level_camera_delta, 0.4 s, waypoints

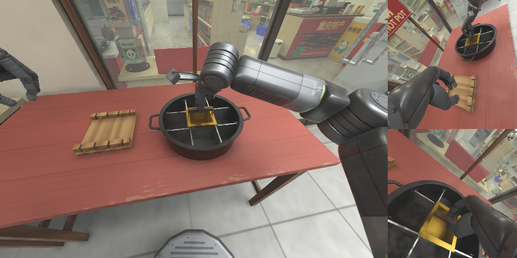R 26 309 389, -1 100 1, -10 -1 99, 9, tips 15 33 124, 24 57 126, 7 57 125, -10 43 56, -22 42 51. L -378 160 240, 0 100 0, -65 0 -76, 18, tips 15 -30 124, 23 -63 125, 6 -63 125, -10 -40 66, -22 -40 59. Base. Camera 435, 0 74 67, 100 0 0

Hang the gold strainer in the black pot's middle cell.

R500510500500500500491t502511497i499494498m499496498r500500500l501500501 L500500500500500500501t500500500i499500500m501500500r500500499l500500500 B500500500
